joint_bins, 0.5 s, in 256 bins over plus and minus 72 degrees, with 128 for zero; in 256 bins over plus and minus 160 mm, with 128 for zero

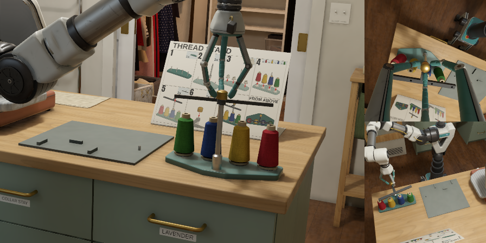R joints 12 127 -14 88 -53 87 89, 406 -538 1118, 0 1 -100, 16 99 1, 33, tips 0 -23 200, 20 11 199, -20 11 199. Torso joints 296. Base. Camera -1027 -906 1414, 92 30 -25, 32 -94 6

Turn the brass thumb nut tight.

129 116 141 127 115 140 30 47 128 128 128 128 128 128 128 128 128 128 128 128 128
